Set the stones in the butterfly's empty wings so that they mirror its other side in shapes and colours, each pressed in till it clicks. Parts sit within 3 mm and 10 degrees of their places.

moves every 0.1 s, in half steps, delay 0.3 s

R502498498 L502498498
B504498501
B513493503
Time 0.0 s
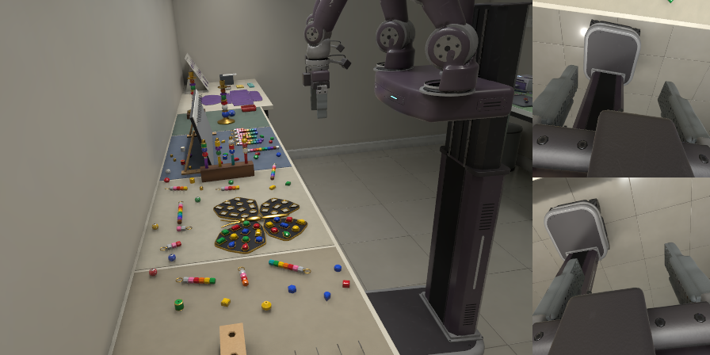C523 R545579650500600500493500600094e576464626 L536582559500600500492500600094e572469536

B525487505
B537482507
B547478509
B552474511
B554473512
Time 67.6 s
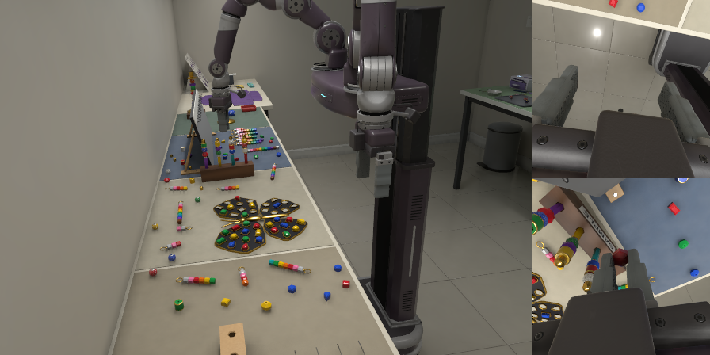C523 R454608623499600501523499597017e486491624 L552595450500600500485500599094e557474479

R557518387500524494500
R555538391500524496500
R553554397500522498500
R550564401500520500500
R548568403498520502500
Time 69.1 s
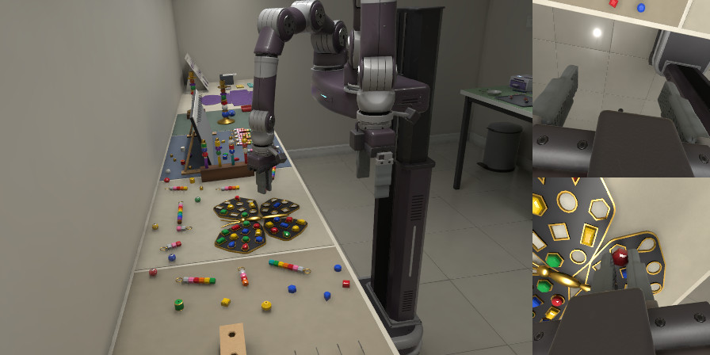C523 R491640544496600505567499575017e507516562 L552595449500600500485500599094e557474479

R500502502
hold
hold
R502506502
R502512502500502502500
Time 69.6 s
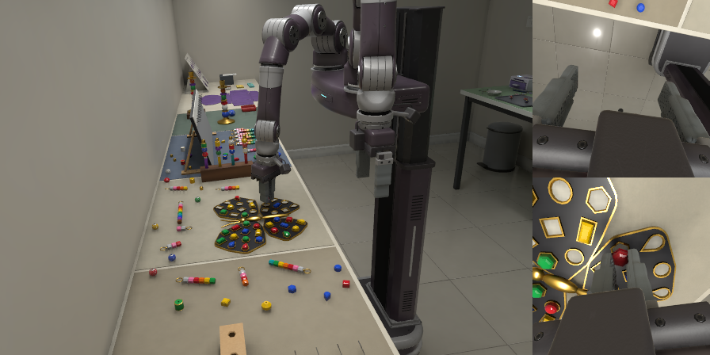C523 R492645542494600506567500574017e510523559 L552595450500600500485500599094e557474479

R500512502
R500510502
R500508502
R502506502
hold
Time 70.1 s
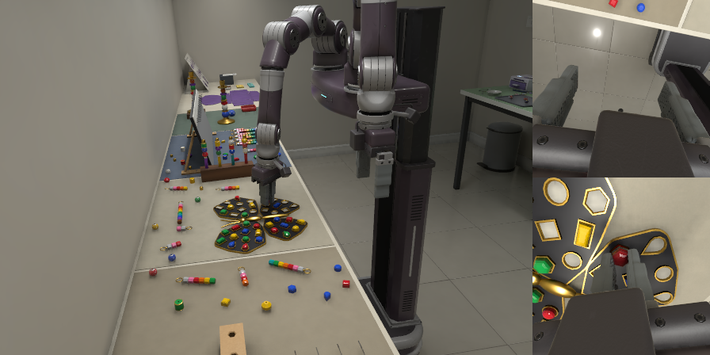C523 R492648542493600506567500574017e510525558 L552595450500600500485500599094e557474479

R502502502
hold
hold
R500502502500500498510
R500502502500500498506
hold
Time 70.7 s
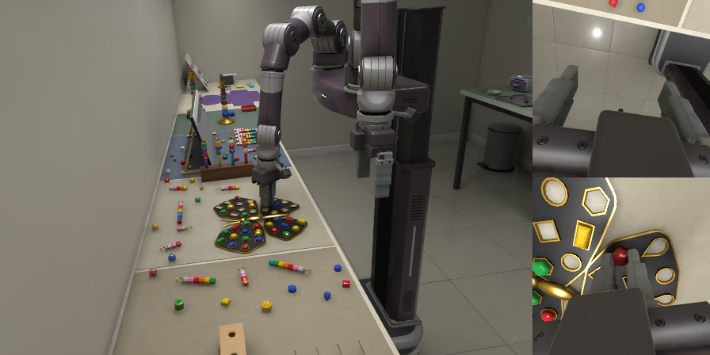C523 R492649542493600506567500574017e510526558 L552595450500600500485500599094e557474479

hold
R500494504496500496500
R498484506490500490500
R490480500488500490500
R482488488
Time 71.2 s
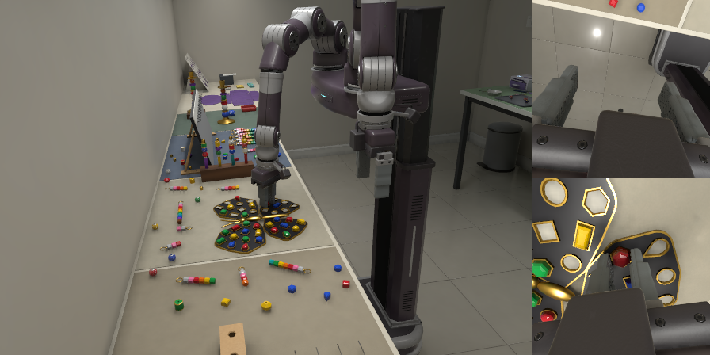C523 R492649542494600506567499574023e509527558 L552595449500600500485500599094e557474479

R484498484498500498500
R492502490
R496510496
R500522502
R502526504
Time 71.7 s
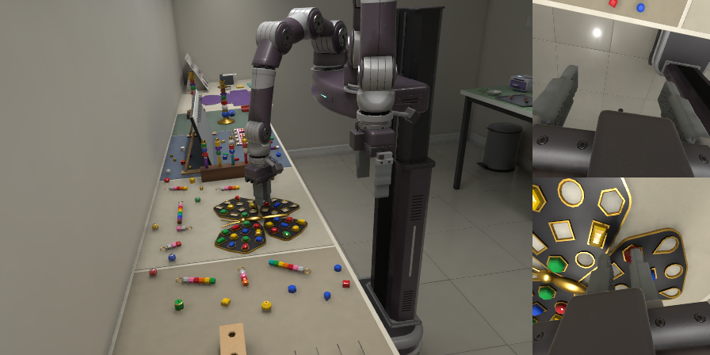C523 R488647540500600500567500574023e505525561 L551595450500600500485500599094e557474479

R502526504
R500518504
R500508504
R502502504
R500500504
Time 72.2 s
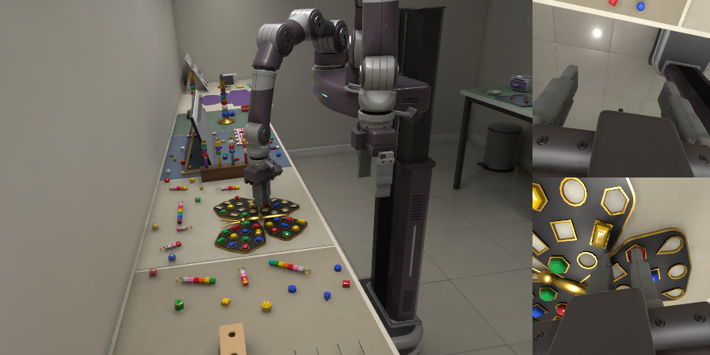C523 R488647539500600501567499574023e505527560 L552595450500600500485500599094e557474479

hold
hold
hold
R500482504500500500503
R498460510500498500500
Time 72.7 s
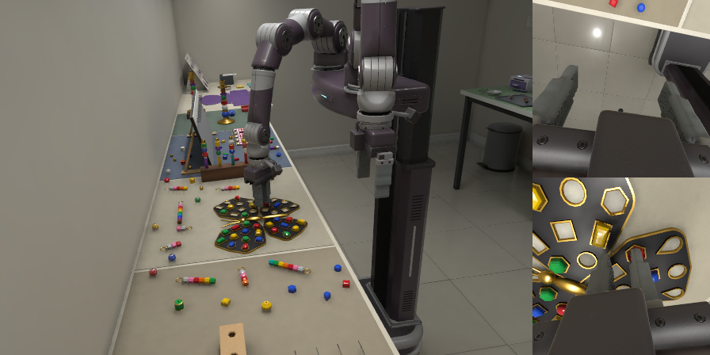C523 R488647540500600500568500574023e505526561 L552595449500600500485500599094e557474479

R483442534500492500500
R468432565500486500500
R458428585500480500500
R454428595500476500500
R457430601502472500500
